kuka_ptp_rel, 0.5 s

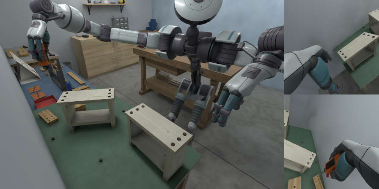R joints 128 66 -74 76 104 -78 -27, 794 -505 416, 7 -1 -100, 78 63 5, 36, tips 7 32 151, 30 84 154, 8 92 155. L joints 128 84 -76 131 86 -75 34, 565 339 334, 0 -1 -100, -97 25 0, 100, tips 21 3 153, 30 -118 155, 6 -118 154. Torso joints 420. Base. Camera 1047 360 646, -65 -54 -53, -64 77 0

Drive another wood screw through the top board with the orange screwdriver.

R: PTP_REL {A1 5.80, A2 3.39, A3 -1.29, A4 17.66, A5 -2.20, A6 -0.64, A7 18.67}
R: GRIP(21.0)
L: PTP_REL {A1 0.42, A2 -0.10, A3 0.04, A4 -0.11, A5 0.21, A6 -0.24, A7 -0.02}
L: GRIP(99.9)
SET_torso({t1 -2.3})
